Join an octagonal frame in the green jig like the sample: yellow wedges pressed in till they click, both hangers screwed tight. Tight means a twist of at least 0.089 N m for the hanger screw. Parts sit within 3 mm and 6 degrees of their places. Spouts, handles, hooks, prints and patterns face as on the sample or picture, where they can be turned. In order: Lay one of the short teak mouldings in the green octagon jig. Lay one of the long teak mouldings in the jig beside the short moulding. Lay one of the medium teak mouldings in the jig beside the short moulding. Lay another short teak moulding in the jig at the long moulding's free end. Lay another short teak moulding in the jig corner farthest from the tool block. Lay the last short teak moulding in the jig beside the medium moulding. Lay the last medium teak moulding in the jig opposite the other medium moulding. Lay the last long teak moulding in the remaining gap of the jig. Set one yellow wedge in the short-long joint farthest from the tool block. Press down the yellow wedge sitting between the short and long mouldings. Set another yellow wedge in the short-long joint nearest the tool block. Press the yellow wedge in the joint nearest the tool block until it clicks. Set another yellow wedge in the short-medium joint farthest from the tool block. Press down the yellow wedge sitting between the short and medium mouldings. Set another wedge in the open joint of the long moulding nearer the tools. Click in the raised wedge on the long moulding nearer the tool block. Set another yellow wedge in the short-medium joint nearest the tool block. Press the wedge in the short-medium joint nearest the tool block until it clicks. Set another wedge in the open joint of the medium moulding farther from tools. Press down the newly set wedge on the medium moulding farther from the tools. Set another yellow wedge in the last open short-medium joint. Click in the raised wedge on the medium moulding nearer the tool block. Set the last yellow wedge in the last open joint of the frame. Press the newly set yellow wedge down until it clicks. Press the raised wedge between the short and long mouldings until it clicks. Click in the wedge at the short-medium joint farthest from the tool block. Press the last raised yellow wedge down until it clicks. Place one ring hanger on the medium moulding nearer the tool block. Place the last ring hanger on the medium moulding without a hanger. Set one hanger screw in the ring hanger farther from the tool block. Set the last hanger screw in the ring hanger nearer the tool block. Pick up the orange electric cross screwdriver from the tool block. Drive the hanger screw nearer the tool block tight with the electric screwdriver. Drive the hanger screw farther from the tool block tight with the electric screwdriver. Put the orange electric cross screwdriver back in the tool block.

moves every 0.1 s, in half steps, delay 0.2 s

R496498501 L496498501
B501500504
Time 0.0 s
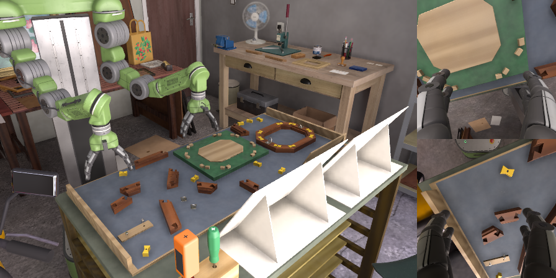C528 R409660505500600500593500537126t518426647i518574647m482574647r482426647e352615555 L487660582500600500407500463126t518574647i518426647m482426647r482574647e424622619

B505500513
B511501526
B517502539
B521503551
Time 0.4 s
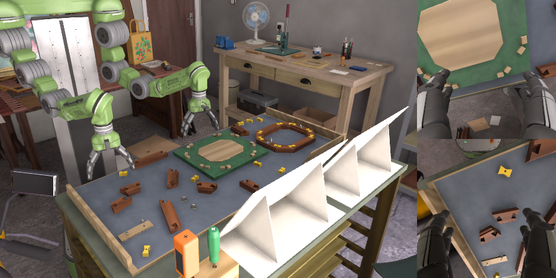C528 R412660506500600500592500539126t518426647i518574647m482574647r482426647e353615555 L488660585500600500408500461126t518574647i518426647m482426647r482574647e424622619

B525503562
B529504570
B532504576
B533505579
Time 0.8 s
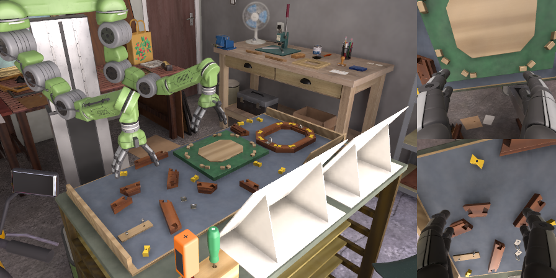C528 R436660511500600500585500553126t518426647i518574647m482574647r482426647e369615550 L500660600500600500415500447126t518574647i518426647m482426647r482574647e430622624

B533505581
B532505580
R497498503 B531504577
B529504571
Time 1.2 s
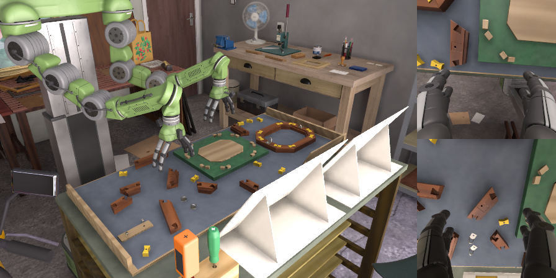C528 R469660524500600500571500570126t518426647i518574647m482574647r482426647e394615548 L512660625500600500429500430126t518574647i518426647m482426647r482574647e438622633

B526503563
B521503552
B516502542
B511501529
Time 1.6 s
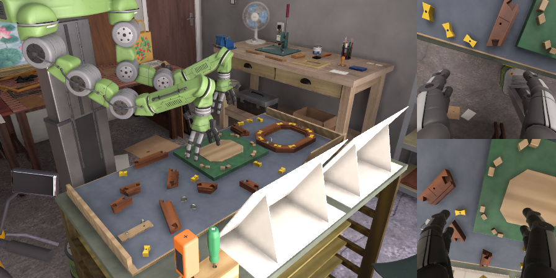C528 R495660542500600500556500583126t518426647i518574647m482574647r482426647e418615551 L517661650500600500444500417126t518574647i518426647m482426647r482574647e443622644

B506500515
hold
hold
hold
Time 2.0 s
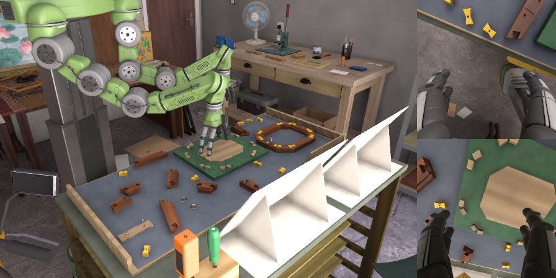C528 R503660550500600500550500587126t518426647i518574647m482574647r482426647e427616554 L517660659500600500450500413126t518574647i518426647m482426647r482574647e444622648

hold
hold
hold
hold
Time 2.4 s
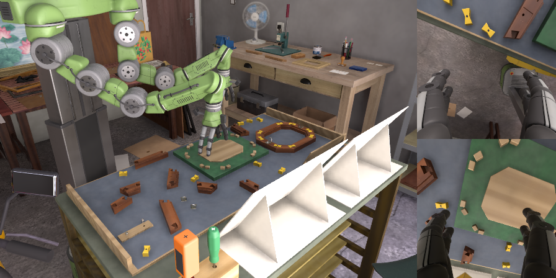C528 R503660550500600500550500587126t518426647i518574647m482574647r482426647e427615554 L517660658500600500450500413126t518574647i518426647m482426647r482574647e444622648

hold
R493498498
R488500493500496500500t500506500i500494500m500494500r500506500
R479502485500490500500t500512500i500489500m500489500r500511500
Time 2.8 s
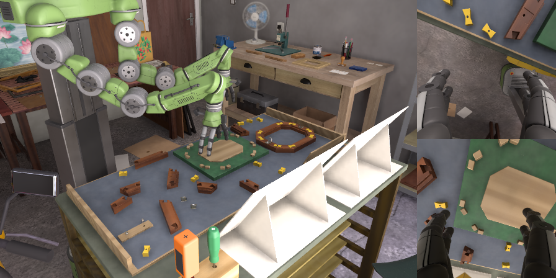C528 R503660550500600500550500587126t518426647i518574647m482574647r482426647e427615554 L517660658500600500450500413126t518574647i518426647m482426647r482574647e444622648

R461502471499482498500i500489500m500489500r500511500
R444498455499474498500t500509499i500489499m500489499r500511499
R421500439498462499500t500506500i500489500m500489500r500511500
R407498426498454499500t500506500i500489500m500489500r500511500
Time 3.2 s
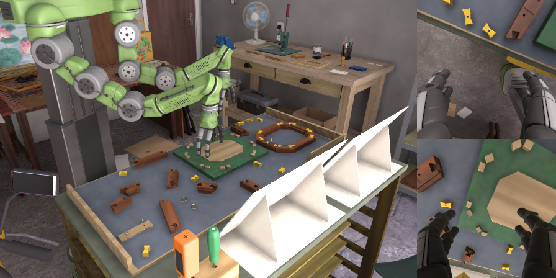C528 R498661546501600500542500591109t518438647i518563647m482563647r482437647e424619552 L517660659500600500450500413126t518574647i518426647m482426647r482574647e444622648

R397500418498450499500t500506500i500488500m500488500r500512500
R394498415498448501500t500506500i500489500m500489500r500511500
R392498416496446501500t500507500i500489500m500489500r500511500
R394498415496446501500t500508500i500488500m500488500r500512500
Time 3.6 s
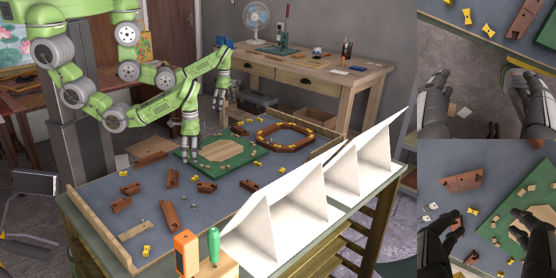C528 R480661531503600499511501599088t518445647i518549647m482549647r482451647e410628547 L517660658500600500450500413126t518574647i518426647m482426647r482574647e445622648

R394500415496448501500t500509500i500489500m500489500r500511500
R394500415496448501500t500509500i500495500m500495500r500505500
R393500413494446502500t500509500i500496500m500496500r500504500
R394500415494446502500t500510500
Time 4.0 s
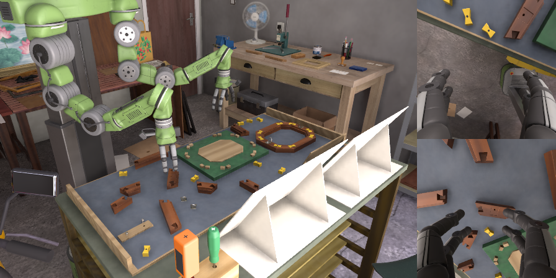C528 R458660514504600498474503597066t518455647i518537647m482537647r482463647e393629544 L517660658500600500450500413126t518574647i518426647m482426647r482574647e445622648

R394500415494448502500t500508499i500485497m500485497r500515497
R396502417494448500500t500501500i500499500m500499500r500501500
R405512425494454502500t500501500
R420526437496460501500
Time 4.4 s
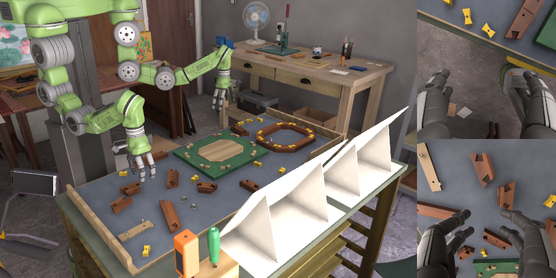C528 R437660497506600496441507580047t518466646i518529646m482529646r482471646e379628543 L517660658500600500450500413126t518574647i518426647m482426647r482574647e445622648

R439540452496470501500
R458548468496480501500
R477542484498490501500
R490528492498496501500
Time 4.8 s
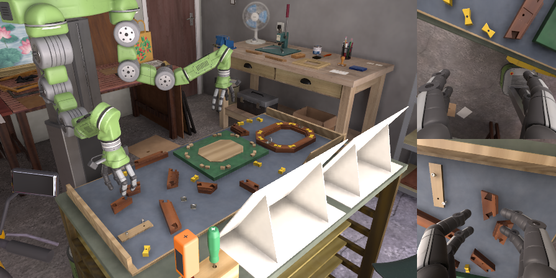C528 R423666485507600495422508562052t518466647i518534647m482534647r482467647e371630542 L517660658500600500450500413126t518574647i518426647m482426647r482574647e445622648

R496512499
R498502501
R498498501500500500500
hold
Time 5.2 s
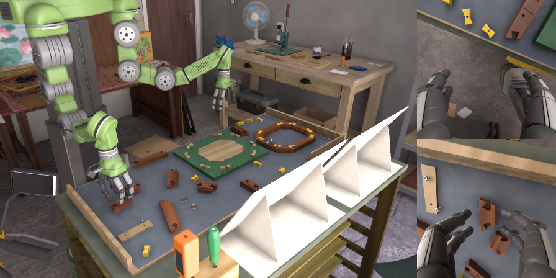C528 R421672483507600495420509560052t518466647i518534647m482534647r482466647e370633543 L517660658500600500450500413126t518574647i518426647m482426647r482574647e445622648

R498500501
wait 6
R496498499
hold
R496498501
hold
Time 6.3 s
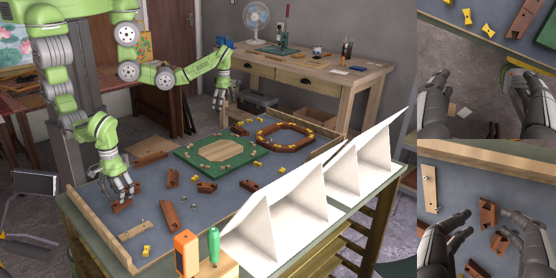C528 R421672483507600495420508560052t518466647i518534647m482534647r482466647e370633543 L517660658500600500450500413126t518574647i518426647m482426647r482574647e445622648

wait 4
R498508501
R497516503
R497518503
R497516503
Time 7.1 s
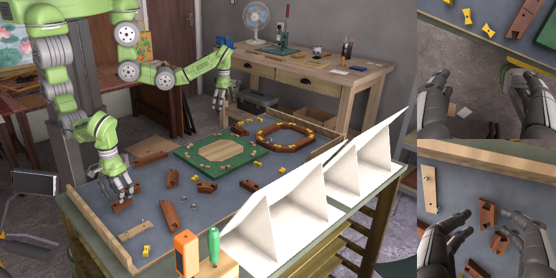C528 R420672483507600495420508560052t518466647i518534647m482534647r482466647e370633543 L517660658500600500450500413126t518574647i518426647m482426647r482574647e445622648

R498516501
R498516501
R498514501
R496514501
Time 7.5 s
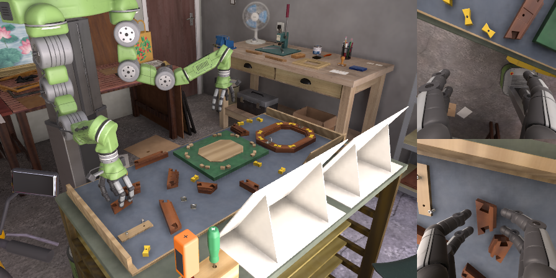C528 R420676484507600495420508560052t518466647i518534647m482534647r482466647e369635544 L517660658500600500450500413126t518574647i518426647m482426647r482574647e445622648

hold
hold
R498500501
hold
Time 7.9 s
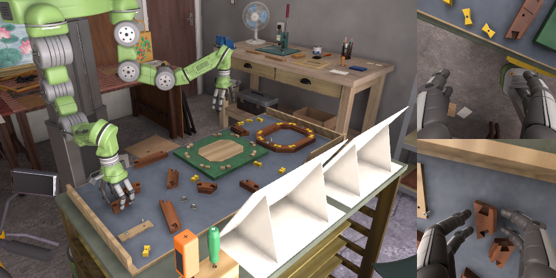C528 R420679484507600495420508560052t518466647i518534647m482534647r482466647e369636545 L517660658500600500450500413126t518574647i518426647m482426647r482574647e445622648

Rt500503500i500497500m500497500r500503500
R498502501t500508500i500491500m500491500r500509500
R500506500t500502500i500498500m500498500r500502500
Rt500505499i500492498m500492498r500508498
Rt500502500i500498500m500498500r500502500
Rt500505500i500495500m500495500r500505500
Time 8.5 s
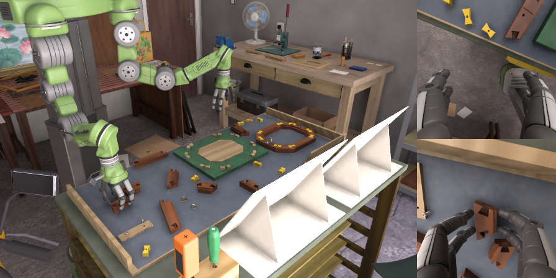C528 R420679484507600495420508560041t518471647i518528647m482528647r482472647e369636545 L517660658500600500450500413126t518574647i518426647m482426647r482574647e445622648

Ri500501501m500501501r500499501
R496496501t500503499i500495499m500495499r500505499
R496488501t500507498i500487496m500487496r500513496
R498474501t500512496i500479493m500479493r500520493
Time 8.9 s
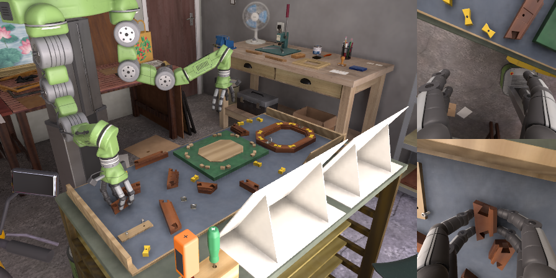C528 R420679484507600495420508560038t518473647i518527647m482527647r482473647e369636545 L517660658500600500450500413126t518574647i518426647m482426647r482574647e445622648

R508450506501502498500t500513496r500520493
R516432512502506499500r500519494
R534434526500512500500
R552448538501518502500
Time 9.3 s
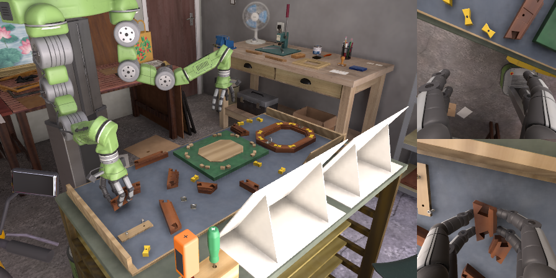C528 R421674484507600495421509560035t518474646i518525646m482525646r482474646e369635544 L517660658500600500450500413126t518574647i518426647m482426647r482574647e445622648

R573470553501526502500e534482497
R588486563502532499500e541488499
R599496572502536499500e546494502
R601498574502536499500
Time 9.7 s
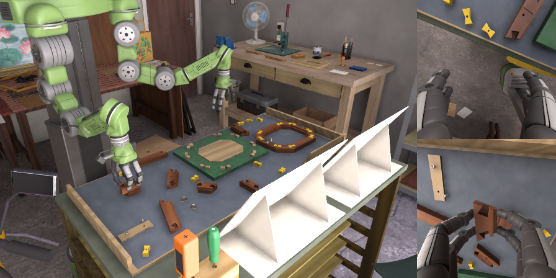C528 R431664491506600494429508569035t518474646i518525646m482525646r482475646e374630543 L517660658500600500450500413126t518574647i518426647m482426647r482574647e445622648

R604498575500536500500
R604498575499538498500
R604500575499538498500
R604500575501538498500
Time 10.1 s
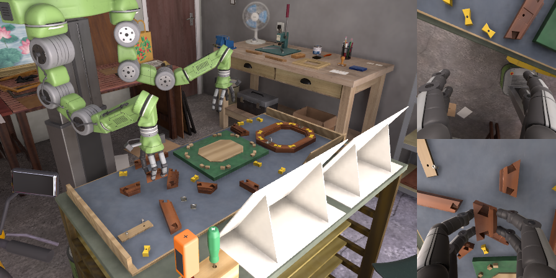C528 R452663506503600493448507585035t518474646i518525646m482525646r482475646e386628543 L517660658500600500450500413126t518574647i518426647m482426647r482574647e445622648

R604498575501536498500
R603496573499536498500
R603498573499536496500
R601498572499536496500
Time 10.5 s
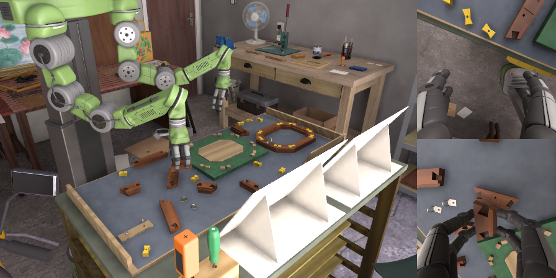C528 R474664522501600492473508596035t518474646i518525646m482525646r482475646e402626546 L517660658500600500450500413126t518574647i518426647m482426647r482574647e445622648

R588498563499532496500
R574498552499528496500
R554506539501520498500
R536512525501514498500
